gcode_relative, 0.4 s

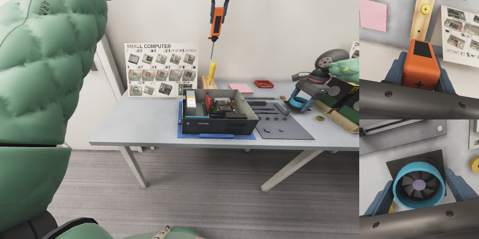R 752 -523 34, 0 0 -100, 99 12 0, 85. L 915 -60 364, 0 0 -100, -11 99 0, 42. Base. Camera 146 7 394, 74 12 -67, 15 -99 -1

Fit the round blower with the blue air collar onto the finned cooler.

T1 G91 G1 X-0.1 Y0.6 Z0.5 A0.0 B0.0 C0.0 S75.2
T2 G91 G1 X6.0 Y1.7 Z-72.5 A0.0 B0.0 C0.0 S31.5
M100 (base) -0.1 0.1 0.0
